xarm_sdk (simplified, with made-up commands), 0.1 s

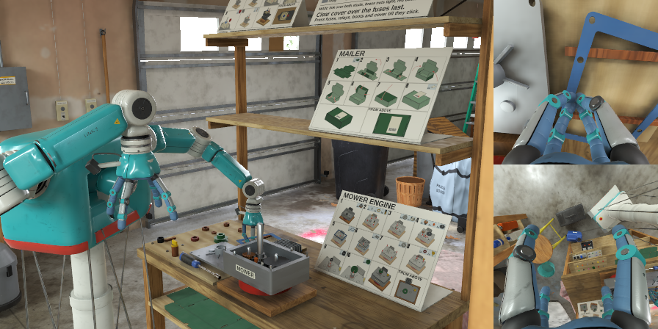R 388 -325 444, 0 1 -100, 0 100 1, 126, tips 0 -73 123, 72 0 123, 0 72 123, -72 0 123. L 335 563 45, -2 -5 -100, -30 95 -4, 0, tips 0 6 125, 8 0 124, 0 -6 124, -8 0 125. Base. Camera 906 -1187 751, -31 93 -21, 95 32 -2
right.set_servo_cartesian([388.0, -325.3, 443.6, 179.6, 0.2, 180.0])
right.set_gripper_position(850)
right.move_thumb(0.0, -72.6, 123.2)
right.move_index(72.4, 0.0, 123.3)
right.move_middle(0.0, 72.4, 123.3)
right.move_ring(-72.4, 0.0, 123.3)
left.set_servo_cartesian([335.3, 562.8, 44.7, -177.9, -2.1, -162.8])
left.set_gripper_position(0)
left.move_thumb(0.0, 6.3, 124.7)
left.move_index(7.9, 0.0, 123.6)
left.move_middle(0.0, -5.8, 123.9)
left.move_ring(-7.6, 0.0, 125.2)
base.move(0.0, 0.0, 0.0)

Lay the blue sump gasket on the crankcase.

right.set_servo_cartesian([387.9, -325.6, 443.5, 179.6, 0.2, 179.9])
right.move_index(72.3, 0.0, 123.3)
right.move_ring(-72.3, 0.0, 123.3)
left.set_servo_cartesian([335.1, 562.7, 56.1, -178.7, -1.2, -162.8])
left.move_thumb(0.0, 0.0, 121.6)
left.move_index(1.2, 0.0, 120.3)
left.move_middle(0.0, 1.2, 120.5)
left.move_ring(2.5, 0.0, 120.4)
base.move(0.0, 0.1, 0.0)
